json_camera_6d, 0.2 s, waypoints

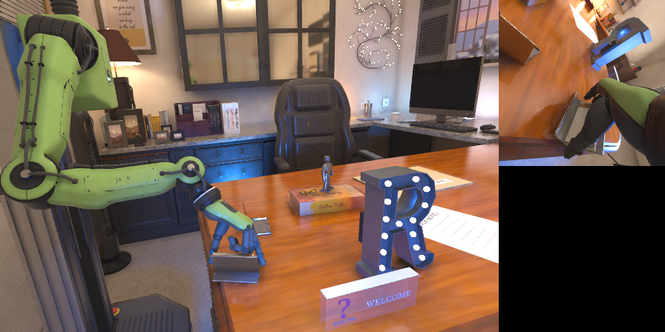R -27 211 615, 2 100 -2, 99 -2 -14, 72, tips 15 -12 123, 15 105 124, 7 44 74, -10 40 66. Camera 397, -6 -96 -28
{"arm": {"position": [-0.027, 0.211, 0.615], "rotation": [0.140, 0.014, 0.990, 0.990, -0.022, -0.140], "gripper": 0.072, "thumb": [0.015, -0.012, 0.123], "index": [0.015, 0.105, 0.124], "middle": [0.007, 0.044, 0.074], "ring": [-0.010, 0.040, 0.066]}}

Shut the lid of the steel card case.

{"arm": {"position": [-0.030, 0.158, 0.621], "rotation": [0.077, 0.029, 0.997, 0.991, -0.112, -0.074], "gripper": 0.056, "thumb": [0.015, 0.002, 0.124], "index": [0.015, 0.097, 0.125], "middle": [0.007, 0.044, 0.074], "ring": [-0.010, 0.040, 0.066]}}
